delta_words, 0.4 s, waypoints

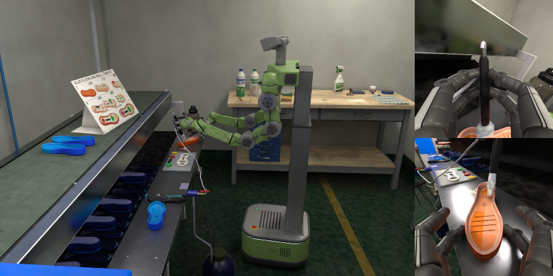R -102 838 2423, -55 35 -76, -81 0 59, 111, tips 18 -65 146, 18 62 147, -18 40 146, -18 -40 147. L -212 694 2330, -66 9 75, 71 -27 65, 9, tips 19 12 145, 18 -13 145, -18 -12 146, -18 15 146. Base. Camera 869, 0 33 94, 100 1 0

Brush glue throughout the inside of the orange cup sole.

R right 0 tipaway 0 close 1t500500500i500499500m500492499r500508499 L left 12 near 14 tipnear 2 tipleft 1 close 9t500478488i500534480m500531481r500466481 B500500500
